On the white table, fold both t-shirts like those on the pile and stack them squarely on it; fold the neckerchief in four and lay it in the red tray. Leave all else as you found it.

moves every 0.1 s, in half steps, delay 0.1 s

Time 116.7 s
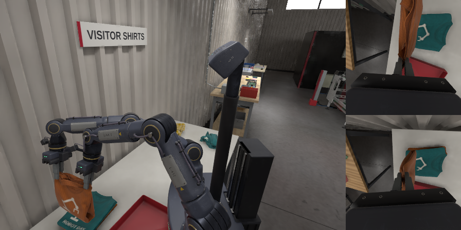C523 R381653412499596472530527591008e457598447 L418653400484596478530526592006e496571382

R501502488 L501502488
R502502487497498501500 L501502484499498502500
R501502481 L502504482497498501500
R502504479499498502500 L501506484497498501500
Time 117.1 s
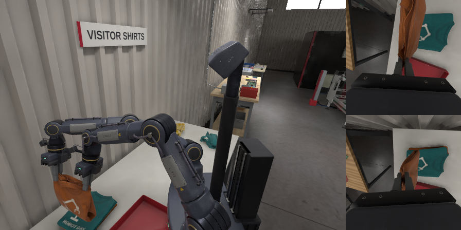C523 R380654410500596471530527591008e456599446 L418654397483596477529527592006e496571382

R501508477499496502500 L501510481497496501500
R500510478497496501500 L501510481496496502500
R501510481 L501512484
R501510484496498502500 L502512487499498502500
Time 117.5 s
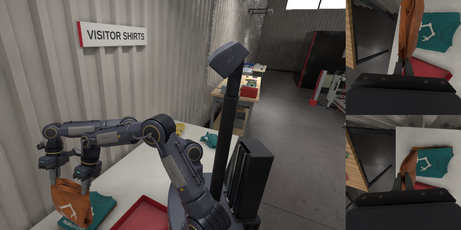C523 R379656405500595470528529592008e455602443 L417656394483595475528529592006e495571382

R501512484496496502500 L501512488499498502500
R502512489 L501512491496498502500
R501514491497498501500 L500514493
R502514494496500502500 L501516496497500501500
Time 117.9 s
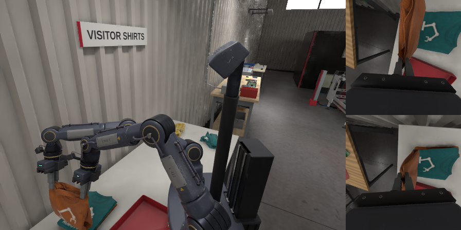C523 R379659402500595468527530591008e455603443 L417659391483595473526531591006e495572382

R502516497496500502500 L502516494497500501500
R501516498 L502516497496498502500
R501514498497498501500 L501514498
R501514498 L501512498497500501500
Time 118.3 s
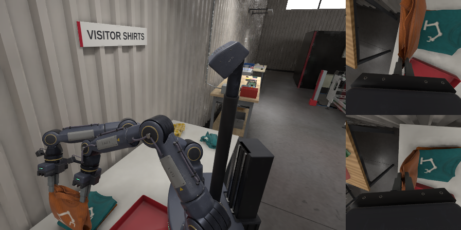C523 R379663402499594466526533591008e455604444 L417663391482594471526533591006e494573384

R503510499499500502500 L502508497
R504506498499500502500 L503506499
L503502499
hold
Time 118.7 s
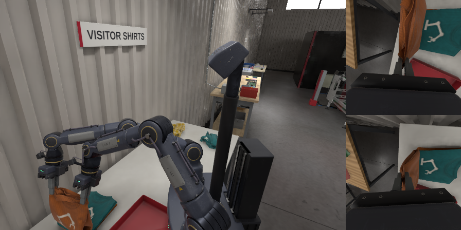C523 R379665401499594465526534590008e455604445 L417665391482594470526534590006e493574385

hold
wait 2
R504496498499500502500 L503496495499500502500
R503496492 L502494489
R503494488497500501500 L503492485
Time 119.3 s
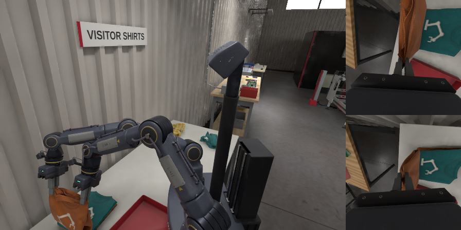C523 R379665401498594465526535590008e455603445 L417665390482593470526534590006e494574384

R503494485 L501492481497500501500
R503492485497502501500 L501492481497502501500
R503492485 L502494482497502501500
R503494488496502502500 L501496484497502501500
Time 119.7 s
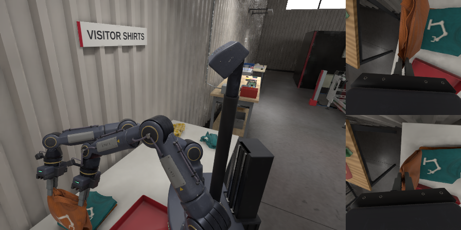C523 R379664398498593463527536589008e455604443 L416664386481593469527536589006e494573383

R504498491496502502500 L502498487496502502500
R505504496 L503504495496502502500
R504510501497500501500 L504510501
R504516505 L504516505497500501500
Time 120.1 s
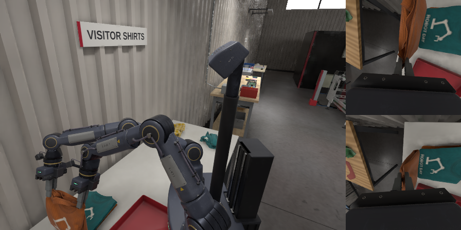C523 R379664397497592462528538588008e455602444 L417664385480592467528538588006e494573383

R504520508496500502500 L504518508
R507516514 L506516513497500501500
R508510520 L509512518
R509506526497500501500 L511508527496498502500
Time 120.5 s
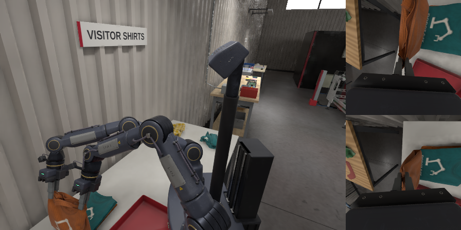C523 R379668399496591460528540587008e456601448 L417668387480592465528540587006e494575386

R512506532 L511506531
R512504539497500501500 L511504538
R514506540 L511506541499500502500
R512506539497500501500 L514508540497500501500
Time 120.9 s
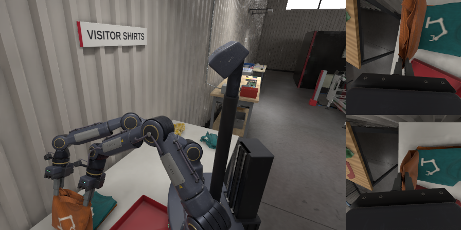C523 R381670407496591458528541587008e457597454 L419670394479591464527541587006e495577392

R512506537 L513508538497500501500
R510510535496498502500 L511510534497500501500
R509512533496498502500 L509512533496500502500
R508514532496500502500 L508514532496500502500
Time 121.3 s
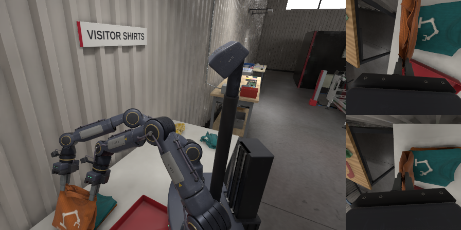C523 R383672414496590456527543586008e459595461 L421672402479590462527543586006e496580397

R509516530496500502500 L507518529496500502500
R509520530496500502500 L507520529496500502500
R510520528494500501500 L510520528496500502500
R508522527 L510522528494500501500
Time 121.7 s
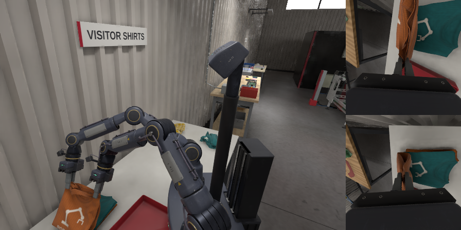C523 R385676421494588454527546585008e459595467 L422676409478588459527546585006e496585403

R508524527496500502500 L508524527
R508524527496500502500 L508526527496500502500
R508522524494498501500 L508524524496500502500
R508524524494498501500 L508524524493500503500
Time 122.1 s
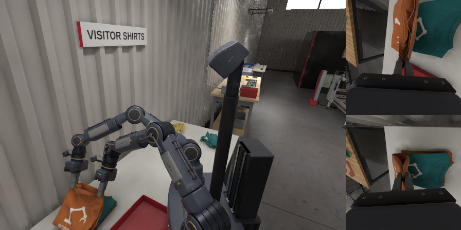C523 R386682427494587451526549583008e459597472 L424682415477587456526549583006e496590408

R506526523493500503500 L506524523
R506526523493500503500 L506526523494498501500
R507526522493500503500 L507526522493498503500
R507526522493500503500 L507528522493500503500
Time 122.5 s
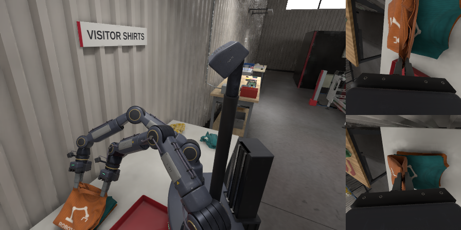C523 R387687433493584447525553581008e459601477 L425687421476585452525553581006e496598414

R506526521493500503500 L507528522493500503500
R506528521 L506528521
R505528518495500504500 L505528518495500504500
R506526516493500503500 L504528515493500503500
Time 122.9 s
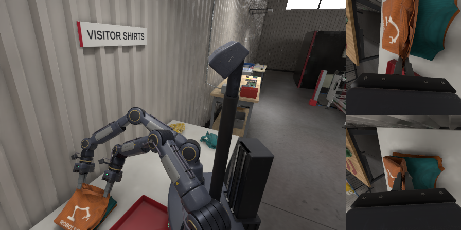C523 R388694438492582444525557579008e459605482 L425694426475582449524557579006e495605418

R506526516492500502500 L506528513492500502500
R506528513491500503500 L504528512492500502500
R505526511491500503500 L504526512492500504500
R503522509492500504500 L506522509492500504500
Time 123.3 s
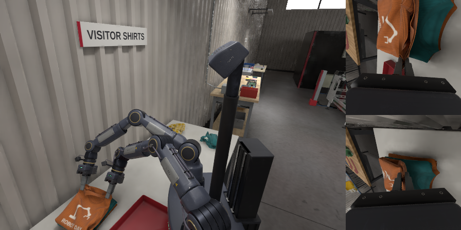C523 R389700441490578439523562575008e459610487 L426700429474579444523562575006e495614422

R503518507493500503500 L506520506493500503500
R504516505493500503500 L502516504493500503500
R502514504 L501514503494500501500
R503510502496500502500 L503510502
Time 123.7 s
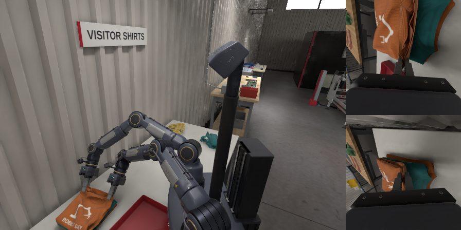C523 R389705443489575435522566572008e459614490 L426705431472575440522566572006e495620424

R503506499 L504508501497500501500
R503502499497500501500
hold
hold
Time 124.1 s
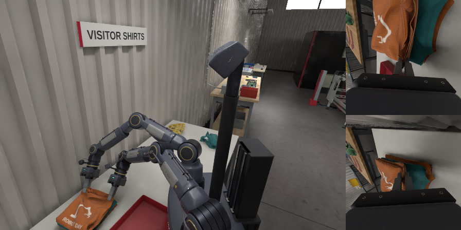C523 R389706443488574433522567571008e459616491 L427706431472574439522567571006e495622424

hold
R503500502 L503502499
R504502505 L503504502
R504504505 L504506505
R504504505 L504504505
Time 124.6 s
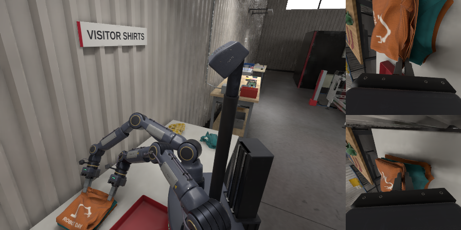C523 R389707444488574433522567571008e459616491 L427707432472574439522567571006e495623424

R504502505502498501500 L505504503
R504500505503498499507 L505502503
R503498502506500499500 L505500503506500499500
R503498502511500498510 L505498503511500498506
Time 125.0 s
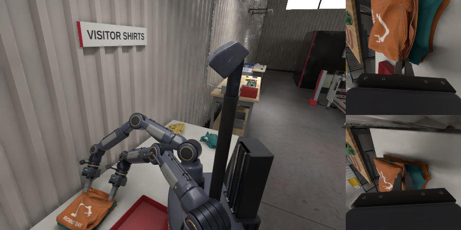C523 R389707445489575434522566572008e459616491 L427708433472574439522567571006e495624424

R505498503514500497504 L505496503514500497500
R505498503515500496497 L502496504515500496511
R503496502515500496500 L503498502513500494500
R502496504513500494510 L503498502512500496506
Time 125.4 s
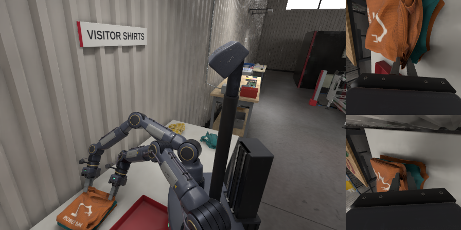C523 R390707446491581442524558578014e458612487 L428707434474581447524558578017e494618422

R502498504512500496500 L503498502514500497500
R505498503514500497506 L502496504515500496506
R505498503514500497500 L503498502515500496500
R503496502515500496506 L505498503514498497506
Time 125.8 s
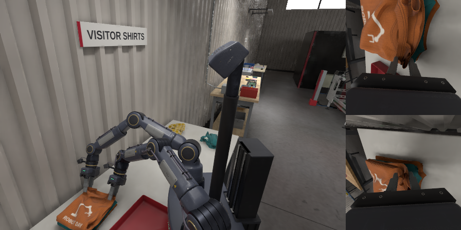C523 R390707447494586450525550583030e457609482 L428707435477586455526550583029e493613420

R504496505515500496500 L504498505512500496500
R504496505514500497500 L503496507512500496500
R506500509512500496497 L506498509512500496500
R507500512512500496500 L507498512514500497500
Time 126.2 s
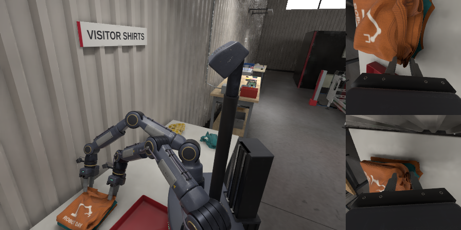C523 R391707449497592460527539588036e456607478 L428707437480591464527540588035e491610417

R509500516512500496509 L508500513512500496500
R509498518511500498500 L508500517512500496500
R509500518511500498500 L510502521512500496500
R509500523512500496508 L510500521511500498505
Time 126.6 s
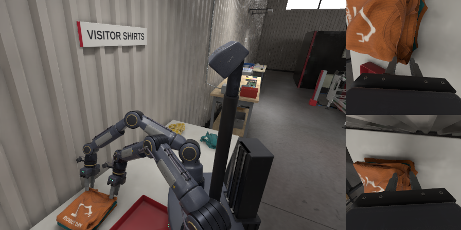C523 R392707452499594467528532590033e456605476 L430707441482594472528532591035e490608415

R510500521512500496500 L510500521511500498500e500500500
R509498523511500498500 L511500524511500498500
R509498523508500498500 L509498523509500497500
R509498523504500498500 L509498523
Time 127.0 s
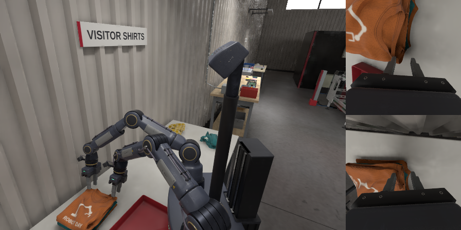C523 R393708457501597474528524593041e457604474 L431708446484596479528525593040e490607415

R509498523504500498500 L508498520503500499500
R509496523 L509498523503500499500
R512494522503500499500 L512494522503500499500
R513494523503500499500 L513494523503500499500
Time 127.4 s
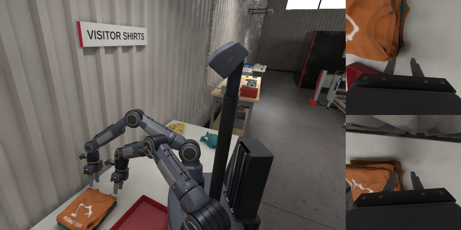C523 R395707462502597476529522593041e457603476 L433708451485597481528522593040e491609416

R514490522506500499500 L516492523506500499500
R517488521506500499500 L517490521506500499500
R520482520506500499500 L517482521506500499500
R521478523506500499500 L519478522506500499500
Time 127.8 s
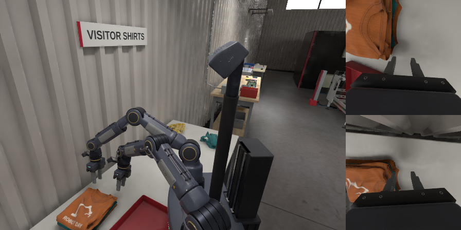C523 R398706467503598480529519594041e460600477 L436706456486598484529519594040e492608417

R519472525506500499500 L521472523506500499500
R522470524505500496500 L522468524506500499500
R522464524506500499500 L523464527506500499500
R521460526506500499500 L523460527506500499500
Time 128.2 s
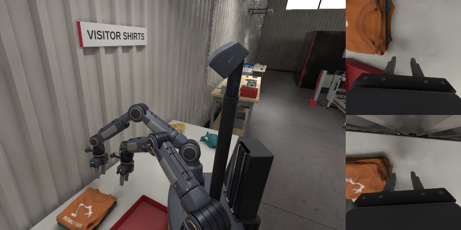C523 R402700473504599484529515595041e463594478 L440700461487598488529515595040e495604417

R523454527506500499500 L523456527507500497500
R524452528507500497500 L523454527
R525448531 L523450530506500499500
R524452528504500498500 L526452529506500499500
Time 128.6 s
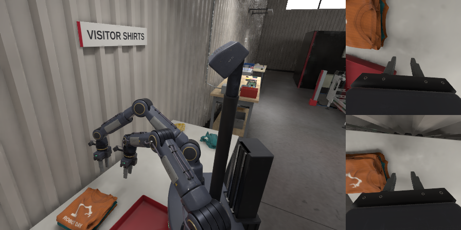C523 R406691479505599488529510595041e469587480 L444691468488599492529511595040e498600417

R517468518 L517468518
R507488504 L507488504
hold
hold
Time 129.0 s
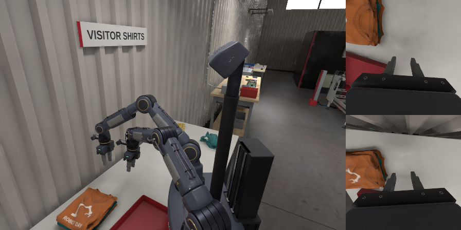C523 R409685483506599489529509595041e471585480 L447686471489599494529509595040e499599417

L502498497
hold
hold
L502498497
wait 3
